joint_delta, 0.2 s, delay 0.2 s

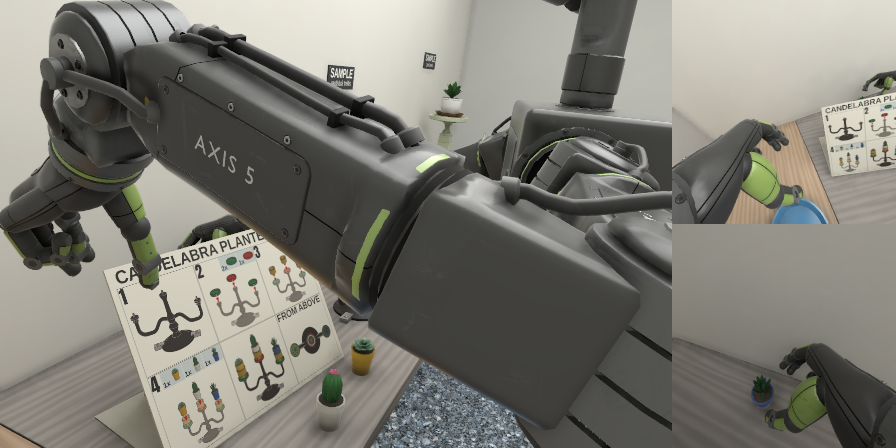R joints 60 36 -71 67 64 -34 50, 662 -171 109, 9 51 -85, 99 -15 1, 63, tips 15 8 124, 24 86 126, 6 86 125, -10 40 66, -21 39 60. L joints 112 89 -95 107 105 -65 20, 437 368 360, -4 -38 -93, -100 9 0, 62, tips 15 -8 124, 24 -86 126, 6 -85 126, -10 -40 66, -22 -39 60. Torso joints 448. Base. Camera 147 725 545, 23 -93 -29, -96 -27 9

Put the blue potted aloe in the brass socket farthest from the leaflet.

R474427499399511549457500t500500500i500500500m500500500r500500499l500500500 L500500500500500500500501t500500500i500500500m500500500r500500500l501500499 B500500500
